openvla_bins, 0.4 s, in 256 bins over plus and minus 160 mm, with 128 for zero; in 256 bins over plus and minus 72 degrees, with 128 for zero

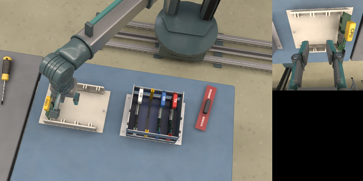R -226 29 1056, -5 38 92, -99 -16 1, 36. Base. Camera 1182, 4 -38 -92

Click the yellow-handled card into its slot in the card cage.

128 128 128 128 128 128 95 127 86 128
